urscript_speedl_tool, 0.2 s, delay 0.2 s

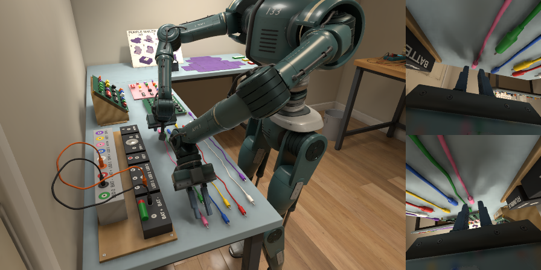R -189 515 1005, -26 71 65, -93 0 -36, 22. L -1 515 513, 27 70 -66, 93 -2 36, 22. Base. Camera 1365, 0 48 88, 100 0 0

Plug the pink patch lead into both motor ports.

speedl(in_tool([0.019, 0.001, 0.020, 0.00, 0.00, 0.00]), a=5) # right
rq_move(204) # right
speedl(in_tool([0.020, -0.001, 0.019, 0.00, 0.00, 0.00]), a=5) # left
rq_move(204) # left
set_base([0.000, 0.000, 0.00])
